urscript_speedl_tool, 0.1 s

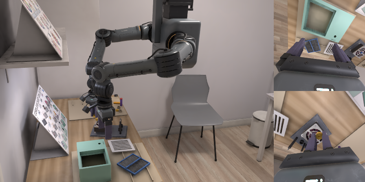R -235 708 1406, 0 100 0, -88 0 48, 22. L -134 615 1055, 0 100 0, -41 0 91, 94. Base. Camera 1653, 1 36 93, 100 -2 0

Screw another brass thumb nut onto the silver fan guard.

speedl(in_tool([0.047, -0.023, 0.094, 0.01, 0.03, -0.20]), a=5) # right
rq_move(255) # right
speedl(in_tool([0.000, 0.000, 0.000, 0.00, 0.00, 0.00]), a=5) # left
rq_move(0) # left
set_base([0.000, 0.000, 0.00])
